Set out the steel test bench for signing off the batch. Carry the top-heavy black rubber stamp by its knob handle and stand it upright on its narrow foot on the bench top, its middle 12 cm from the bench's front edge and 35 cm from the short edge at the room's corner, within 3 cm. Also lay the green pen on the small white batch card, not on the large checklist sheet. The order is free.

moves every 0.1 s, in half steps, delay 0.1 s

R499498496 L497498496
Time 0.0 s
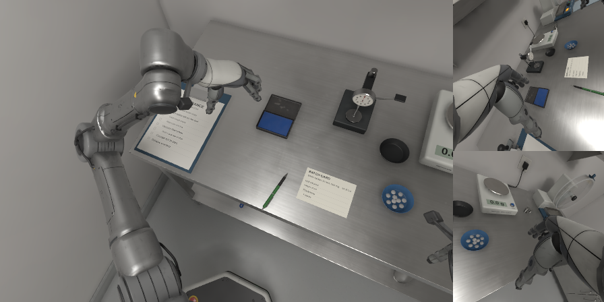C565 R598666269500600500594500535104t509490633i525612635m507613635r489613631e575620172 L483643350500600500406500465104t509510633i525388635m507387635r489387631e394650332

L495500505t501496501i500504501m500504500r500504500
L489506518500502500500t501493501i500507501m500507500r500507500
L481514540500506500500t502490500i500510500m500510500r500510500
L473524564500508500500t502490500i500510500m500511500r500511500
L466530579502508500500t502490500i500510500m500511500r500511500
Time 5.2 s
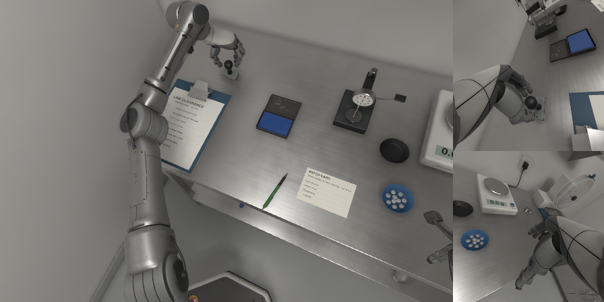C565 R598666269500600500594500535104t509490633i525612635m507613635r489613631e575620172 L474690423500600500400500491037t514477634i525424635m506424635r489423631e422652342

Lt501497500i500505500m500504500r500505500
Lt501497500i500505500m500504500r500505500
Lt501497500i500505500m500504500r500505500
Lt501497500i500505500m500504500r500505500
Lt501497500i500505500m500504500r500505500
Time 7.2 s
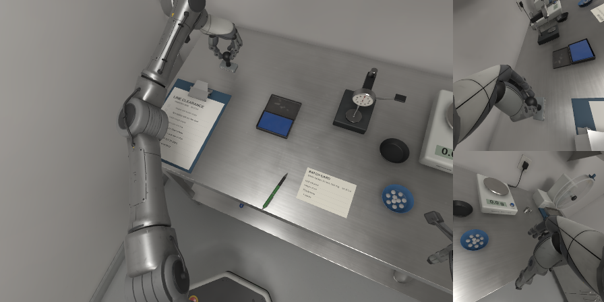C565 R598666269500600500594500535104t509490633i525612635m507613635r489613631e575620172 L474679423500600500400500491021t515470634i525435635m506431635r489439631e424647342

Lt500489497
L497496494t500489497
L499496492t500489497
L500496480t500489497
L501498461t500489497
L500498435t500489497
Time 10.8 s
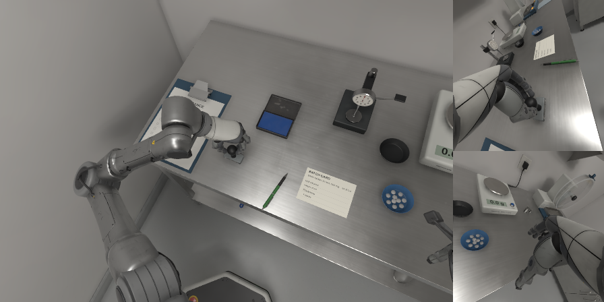C565 R598666269500600500594500535104t509490633i525612635m507613635r489613631e575620172 L478689340500600500400500491029t514475634i525431635m506428636r489435631e379680315

L499454496i500488500r500485500
L499436496t500502500
L500438498t500499500r500492500
L500452498r500496500
L498472498
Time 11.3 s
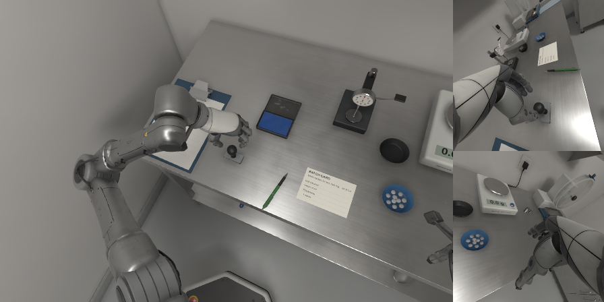C565 R598666269500600500594500535104t509490633i525612635m507613635r489613631e575620172 L478677340500600500400500491044t514480634i525419636m506420636r489420631e382673320

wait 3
L499498496
hold
Lt499503501i499496501m500503498r500501500
Lt498511502i497486502m499518487r499512495
Lt496522501i495479501m499530469r499532476
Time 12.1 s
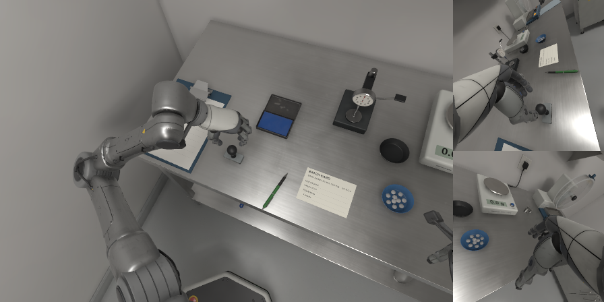C565 R598666269500600500594500535104t509490633i525612635m507613635r489613631e575620172 L478675340500600500400500491047t513483635i524414637m506426632r489422630e382672320

Lt496526498i494474498m500526458r500536455
Lt497520497i494482497m501515464r502524451
Li498490497r501507465
Li498498499m501502492r501501487
Lm500501494r500499494
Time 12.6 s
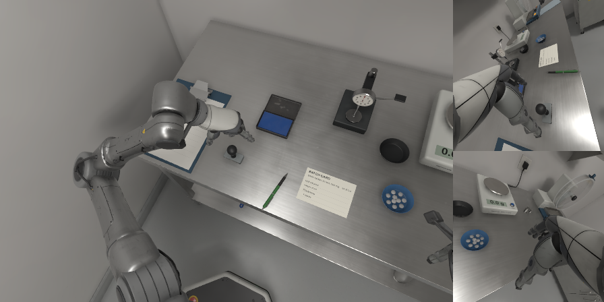C565 R598666269500600500594500535104t509490633i525612635m507613635r489613631e575620172 L478675340500600500400500491073t509510633i517388634m506453586r489457574e382672320

Lt501497501i499503501m500500495
L506498491500504500500t501494501i500509501
L517498483498510500500t502490501i500512501
L535498467496518501500t502489500i500512500
L550498452494528501500t502490500i500510498
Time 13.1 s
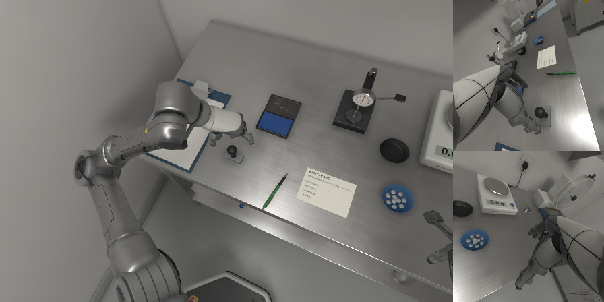C565 R598666269500600500594500535104t509490633i525612635m507613635r489613631e575620172 L482676337499600498400499498057t510500634i517401635m506453581r489456571e384671322

L563500442492534501500t502491498i500510495
L568500439490536502500t502491495i500510492e546450540
L570502436490538502500t503490492i500510490e554442541
L569508434490538502500t502490490i500510493
L566524439490538500500t502490493i500510497
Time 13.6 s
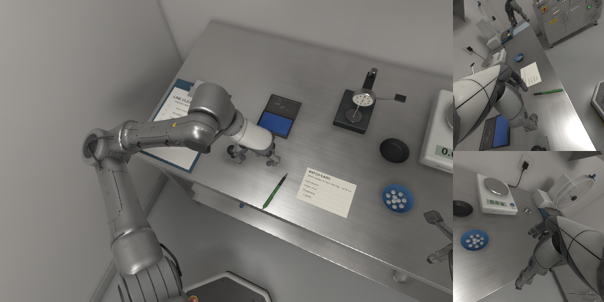C565 R598666269500600500594500535104t509490633i525612635m507613635r489613631e575619172 L499677321495599492405497531032t514484626i517418624m506453581r489456571e397658333

L557544447490538500500t502491496i501509499
L542562462492536499500t502493499
L524572477492534499500
L510566488494526499500t501496500
L501550494496514499500t500499500
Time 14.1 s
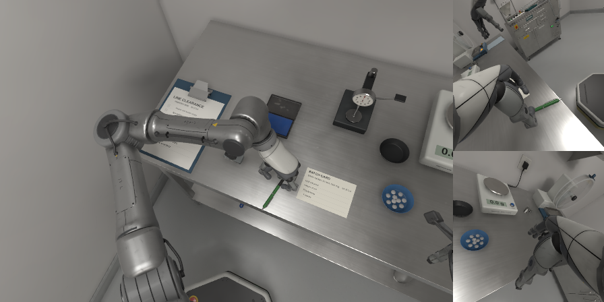C565 R598666269500600500594500535104t509490633i525612635m507613635r489613631e575619172 L509693313489599487419499558018t516474622i518427623m507453581r489456571e408652338

L497528496t499501499i500505499m500500499r500500499
Lt500499500i500501500r501500500
Lt500497500i500502500r501500500
Lt500500501i500498500m500500501r500500501
Lt500498500i500499500
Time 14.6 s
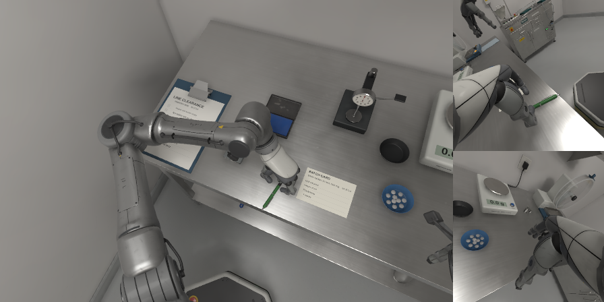C565 R598666269500600500594500535104t509490633i525612635m507613635r489613631e575619172 L509696312490598486420500560016t516473622i518428623m507453580r490456571e409654338

Lr499500500
hold
L498498500
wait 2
L498512498
L500528498e504502501
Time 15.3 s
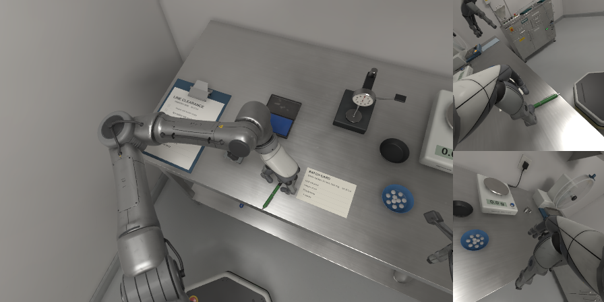C565 R598666269500600500594500535104t509490633i525612635m507613635r489613631e575619172 L509697313490598486420500560015t516471622i518427623m507453581r489456571e408654338

L499538496e500508500
L497540496
L497530496
L497520496
L500506498
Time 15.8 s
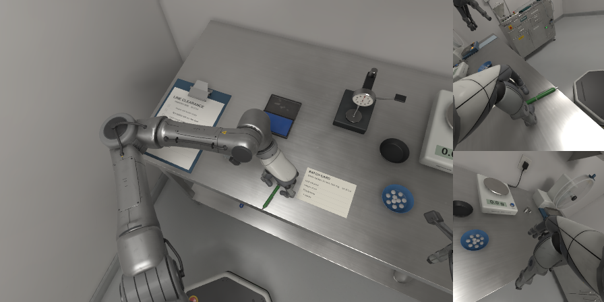C565 R598666269500600500594500535104t509490633i525612635m507613635r489613631e575619172 L509706313490598486420500560015t516471622i518427623m507453581r489456571e408657337

hold
hold
hold
L498500498
L498502498
hold
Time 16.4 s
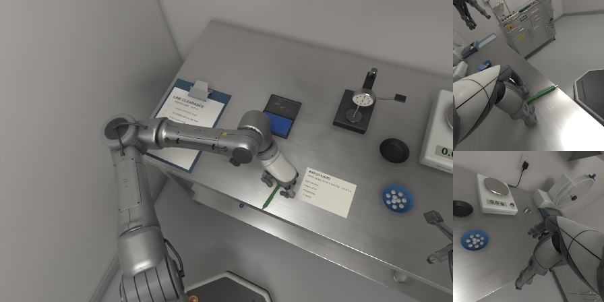C565 R598666269500600500594500535104t509490633i525612635m507613635r489613631e575619172 L509707313490598486420500560015t516471622i518427623m507453581r489456571e408658337

hold
hold
L497502496
hold
L500502498
hold
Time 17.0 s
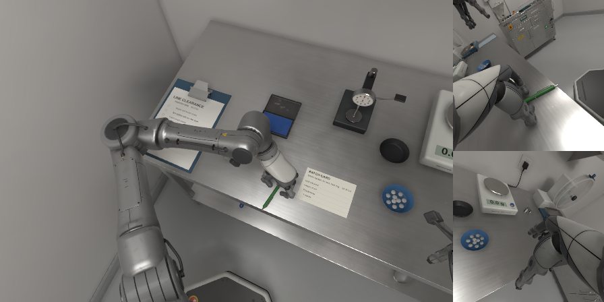C565 R598666269500600500594500535104t509490633i525612635m507613635r489613631e575619172 L509708313490598486420500560014t516471622i518428623m507453581r489456571e408658337

hold
Lt500499501i499501501
Lt501496501i500504501
hold
Lt501495500i501505500
Lt501495500i501505500
Lt501495500i501505500
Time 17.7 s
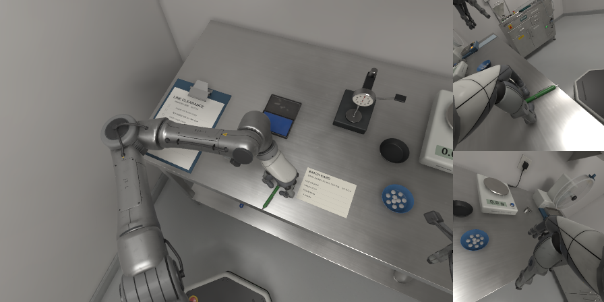C565 R598666269500600500594500535104t509490633i525612635m507613635r489613631e575619172 L509707313490599486420500560008t517467622i518432623m507454580r489456571e408658337

Lt501495500i500504500
Lt501495500i500504500
Lt501495500i500504500
L497500496i500504501
Lt500499500i500501500m500499500
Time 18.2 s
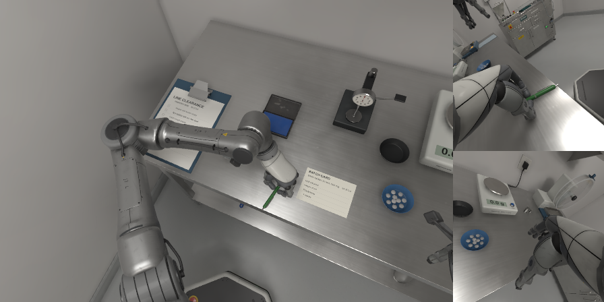C565 R598666269500600500594500535104t509490633i525612635m507613635r489613631e575619172 L509708313490598486420500560000t518460622i519437623m507454580r489456571e408658337

Lt500497498i500503498m500499498r500500498
Lt500493497i501506497m500500496r500500497
Lt500493497i501506497r500500497
Lt500493498m500500497r500500497
Lt500493498i501506498m500500497r500500497
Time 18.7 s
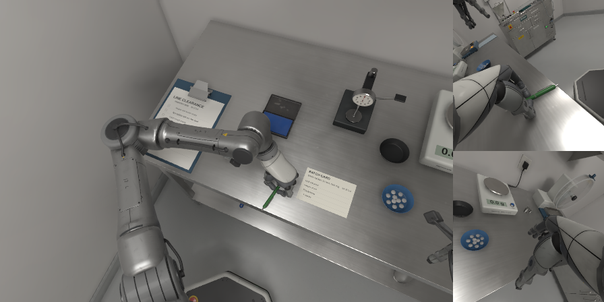C565 R598666269500600500594500535104t509490633i525612635m507613635r489613631e575619172 L509708313490598486420500560000t518459622i519439623m507453577r489456568e408658337

Lt500493498m500500497r500500497
Lt500494498m500500497r500499497
Lt500494498m500500497r500499497
hold
L498494498t500494498i501506497m500500497r500499497
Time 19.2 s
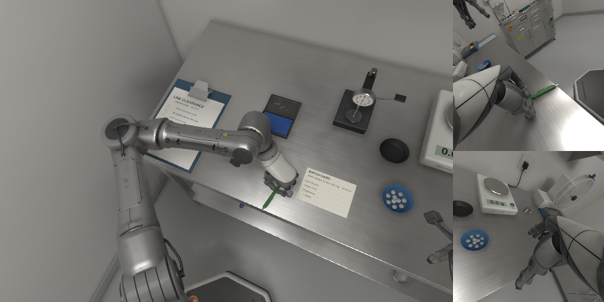C565 R598666269500600500594500535104t509490633i525612635m507613635r489613631e575619172 L509708313490598486420500560000t518459622i519439623m507453572r489455564e408658337

L498484498
L497472496t500493498i501507497m500499497r500499498
L497462496
L499458496
L500462498
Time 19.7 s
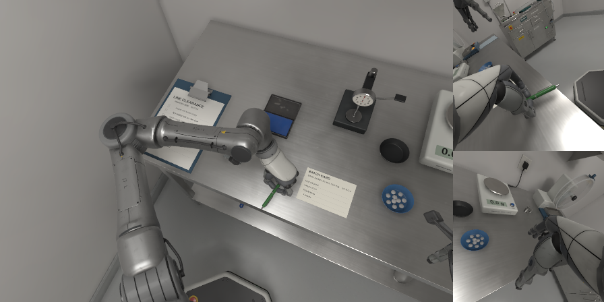C565 R598666269500600500594500535104t509490633i525612635m507613635r489613631e575619172 L509702313490599486420500560000t518459622i519439623m507452568r489454561e408655338

L500476498
L498490498t500493497m500499499r500499499
hold
hold
L506498497500506500500
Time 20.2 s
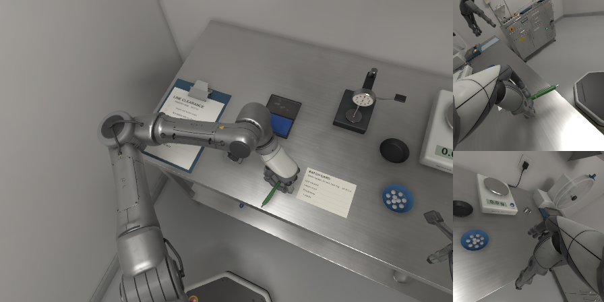C565 R598666269500600500594500535104t509490633i525612635m507613635r489613631e575619172 L509698313490598486420500560000t518459622i519439623m507451567r489453560e408654338

L515496495500512500500
L528494495500520500500t500493498
L536494495500528500500t500493498
L544494496500532500500t500493498
L546494494500534500500t500493497
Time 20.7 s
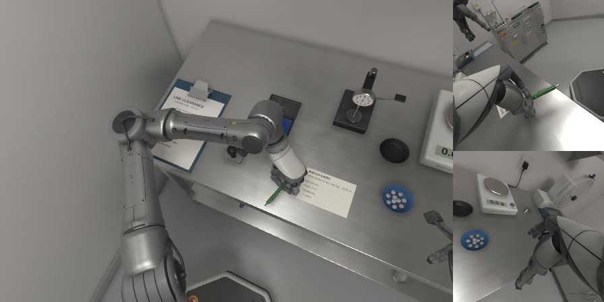C565 R598666269500600500594500535104t509490633i525612635m507613635r489613631e575619172 L515697313487598488431500573000t518459622i519439623m507451567r489453560e422655342

L548492493502536500500t500493497
L550492493502536498500t500493497
L550492493500536498500t500493497
L548494493500536500500t500493498
L548494493500536500500t500493498
